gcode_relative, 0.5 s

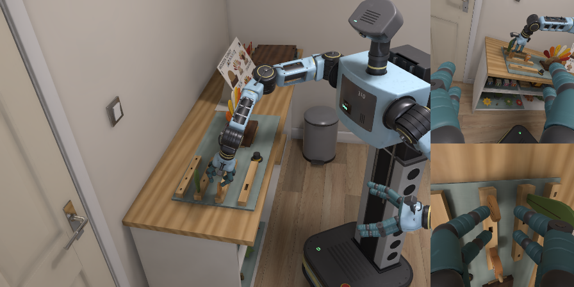R 615 -121 123, 25 -23 -94, 79 -52 33, 28, tips 19 -22 131, 19 22 131, -19 22 131, -19 -22 131. L 341 395 321, 63 -74 -23, -66 -67 35, 112, tips 19 66 131, 19 -66 131, -19 -66 131, -19 66 131. Base. Camera 902 1006 1125, -20 -79 -58, -94 32 -10

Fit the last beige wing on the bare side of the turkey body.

T1 G91 G1 X-0.1 Y-0.6 Z-44.8 A0.0 B0.0 C0.0 S10.5
T1 M100 (thumb) 0.0 8.9 0.0
T1 M100 (index) 0.0 -10.5 -0.1
T1 M100 (middle) 0.0 -7.0 -0.4
T1 M100 (ring) 0.0 6.8 0.0
